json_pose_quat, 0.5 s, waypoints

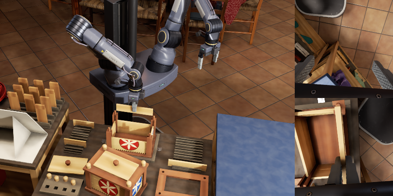R 319 -248 194, 0 0 -100, -65 76 0, 7. L 332 240 282, 0 0 -100, 0 100 0, 110. Base. Camera 1396 -1118 1350, -59 52 -62, 63 77 4
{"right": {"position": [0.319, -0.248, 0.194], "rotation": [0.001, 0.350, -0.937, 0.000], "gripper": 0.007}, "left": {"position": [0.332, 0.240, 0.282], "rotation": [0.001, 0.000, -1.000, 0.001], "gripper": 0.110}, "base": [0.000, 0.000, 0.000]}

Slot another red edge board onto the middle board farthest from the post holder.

{"right": {"position": [0.319, -0.249, 0.169], "rotation": [0.001, 0.354, -0.935, 0.000], "gripper": 0.000}}
